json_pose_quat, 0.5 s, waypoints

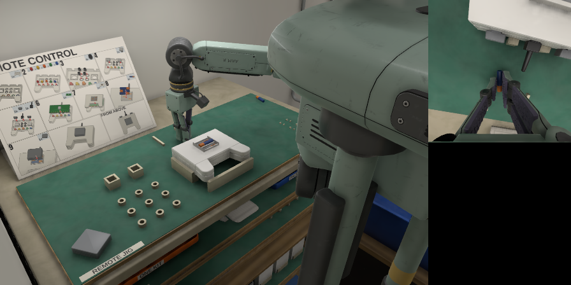R 702 47 32, 0 0 -100, -36 93 0, 10. Base. Camera -83 432 551, 72 -44 -53, -53 -85 -1
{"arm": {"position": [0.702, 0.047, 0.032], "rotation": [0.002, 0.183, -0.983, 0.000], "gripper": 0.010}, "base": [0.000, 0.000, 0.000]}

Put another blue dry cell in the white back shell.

{"arm": {"position": [0.668, 0.048, 0.085], "rotation": [-0.001, -0.027, -0.999, -0.023], "gripper": 0.008}}
